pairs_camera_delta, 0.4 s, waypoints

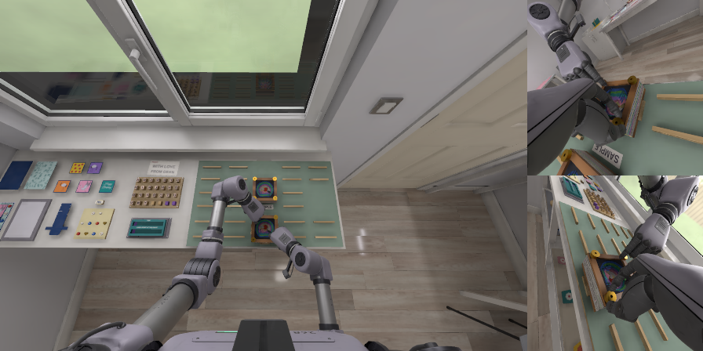R 58 292 797, -3 33 94, -68 -69 22, 6, tips 13 32 123, 22 61 124, 5 45 63, -12 43 56, -28 40 51. L -47 198 835, 3 39 92, -68 -67 31, 5, tips 17 -32 124, 22 -59 125, 5 -45 63, -12 -43 56, -28 -40 51. Base. Head 0 69. Camera 923, 0 -36 -93

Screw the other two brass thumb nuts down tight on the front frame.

R: position x=+1 y=-2 z=+1 rotation rx=-0.1 ry=-2.7 rz=-6.9 grip=+3 thumb thumb_x=+1 thumb_y=-1 thumb_z=+0 index index_x=+0 index_y=+2 index_z=+0 middle middle_x=+0 middle_y=+0 middle_z=+0 ring ring_x=+0 ring_y=-1 ring_z=+0 little little_x=+0 little_y=+0 little_z=+0 | L: position x=+3 y=-3 z=+1 rotation rx=-0.1 ry=-2.4 rz=-7.1 grip=+2 thumb thumb_x=+0 thumb_y=+2 thumb_z=+0 index index_x=+0 index_y=-2 index_z=+0 middle middle_x=+0 middle_y=+0 middle_z=+0 ring ring_x=+0 ring_y=+1 ring_z=+0 little little_x=+0 little_y=+0 little_z=+0 | base forward=+0 left=+0 turn_left=+0.0 | head pan=-0.1 tilt=+0.0
